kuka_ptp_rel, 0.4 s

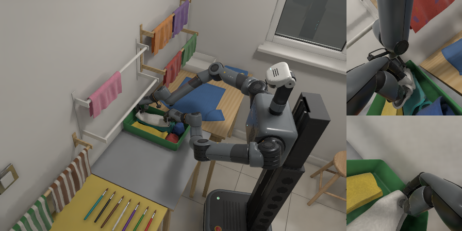R joints 70 60 -101 72 35 -20 80, 754 -323 62, 19 0 -98, 98 -1 19, 0, tips 19 44 121, 25 61 126, 6 57 124, -13 51 121. L joints 76 5 -102 75 0 -56 111, 559 -266 82, 43 -22 -88, -79 38 -48, 0, tips 13 -43 121, 24 -57 124, 6 -61 126, -13 -53 121. Torso joints 618. Base. Camera 465 1039 1346, 4 -73 -68, -99 -12 7

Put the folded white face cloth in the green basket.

R: PTP_REL {A1 -1.71, A2 -0.80, A3 1.15, A4 -0.98, A5 -1.90, A6 0.17, A7 0.90}
L: PTP_REL {A1 -1.10, A2 -0.97, A3 -0.23, A4 -1.80, A5 0.22, A6 0.69, A7 -0.11}
